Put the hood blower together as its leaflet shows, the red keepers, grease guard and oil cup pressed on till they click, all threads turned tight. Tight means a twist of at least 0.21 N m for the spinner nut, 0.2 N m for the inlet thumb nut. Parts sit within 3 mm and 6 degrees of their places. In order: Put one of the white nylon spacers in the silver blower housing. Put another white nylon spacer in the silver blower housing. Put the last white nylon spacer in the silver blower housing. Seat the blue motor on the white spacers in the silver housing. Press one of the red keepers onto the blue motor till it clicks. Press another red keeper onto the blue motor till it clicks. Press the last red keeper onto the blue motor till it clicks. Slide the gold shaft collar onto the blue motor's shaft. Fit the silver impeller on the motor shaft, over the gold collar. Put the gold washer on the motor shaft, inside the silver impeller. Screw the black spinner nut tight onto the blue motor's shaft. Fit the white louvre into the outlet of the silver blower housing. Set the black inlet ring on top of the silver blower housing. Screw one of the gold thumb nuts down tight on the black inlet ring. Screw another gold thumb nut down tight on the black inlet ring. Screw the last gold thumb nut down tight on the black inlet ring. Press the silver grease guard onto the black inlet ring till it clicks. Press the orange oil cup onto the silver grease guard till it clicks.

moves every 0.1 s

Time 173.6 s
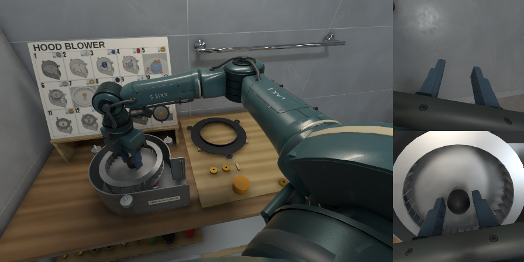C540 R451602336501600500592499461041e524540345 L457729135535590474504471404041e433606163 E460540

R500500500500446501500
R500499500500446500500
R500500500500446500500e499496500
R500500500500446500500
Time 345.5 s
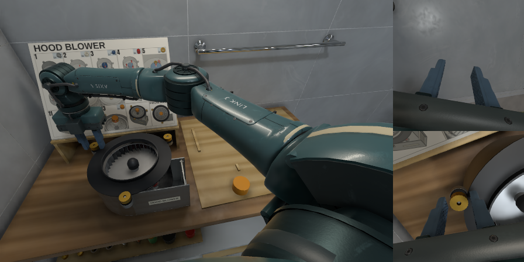C540 R420595347500600500598500520035e493539332 L457730135535590474504471404041e434606164 E460540

R500500500501446501500
R500500500501447501500
R500500500500446500500
R500500500500450500500
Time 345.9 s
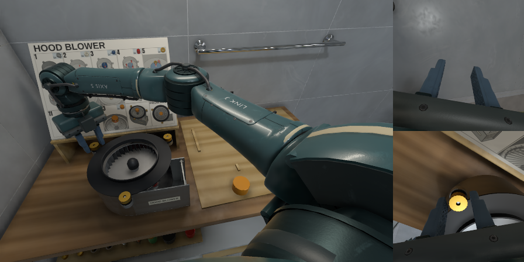C540 R420595347500600500553500585035e493539332 L457730135535590474504471404041e434606164 E460540

R500500500500469500500
R500500500500489500500
hold
hold
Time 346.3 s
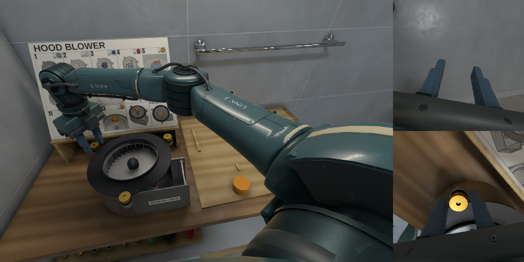C540 R420595347500600500537500593035e493539332 L457730135535590474504471404041e434606164 E460540

R500500500500511500479
R500500500500524500500
R500500500500538500500
R500500500500548499500
